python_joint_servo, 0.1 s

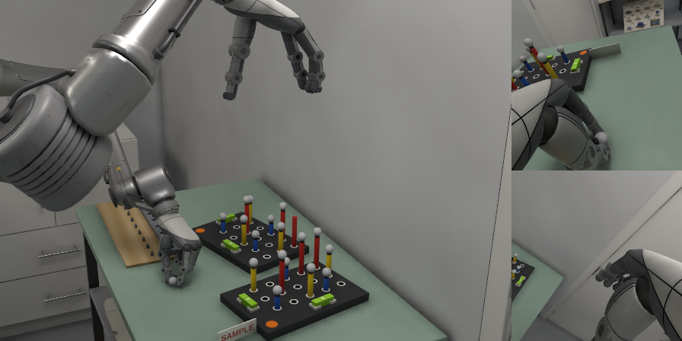R joints 64 91 -20 93 -91 96 -159, 538 -427 564, 0 0 -100, 100 0 0, 104, tips 9 -10 133, 25 112 135, 7 113 135, -11 113 131. L joints 65 46 -104 109 40 -19 54, 513 27 17, -23 -16 -96, -56 83 0, 5, tips 16 -35 134, 17 -64 136, 7 -49 68, -11 -47 60. Torso joints 833. Base. Camera 148 -1282 792, 37 86 -36, 92 -40 0
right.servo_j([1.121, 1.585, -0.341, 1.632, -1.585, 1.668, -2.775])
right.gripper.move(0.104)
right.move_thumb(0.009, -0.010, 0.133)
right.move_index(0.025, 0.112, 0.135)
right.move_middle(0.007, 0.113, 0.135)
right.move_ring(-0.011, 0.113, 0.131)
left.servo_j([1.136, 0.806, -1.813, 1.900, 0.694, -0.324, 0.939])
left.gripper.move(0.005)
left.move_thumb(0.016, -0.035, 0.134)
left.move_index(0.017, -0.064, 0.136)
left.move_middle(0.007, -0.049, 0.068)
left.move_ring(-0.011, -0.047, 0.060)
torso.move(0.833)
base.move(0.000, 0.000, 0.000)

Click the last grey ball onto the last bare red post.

right.servo_j([1.119, 1.586, -0.341, 1.630, -1.584, 1.667, -2.777])
left.servo_j([1.290, 0.764, -2.023, 1.816, 0.966, -0.028, 0.876])
left.gripper.move(0.000)
left.move_thumb(0.017, -0.048, 0.131)
left.move_index(0.018, -0.052, 0.132)
left.move_middle(0.007, -0.048, 0.068)
left.move_ring(-0.011, -0.046, 0.060)
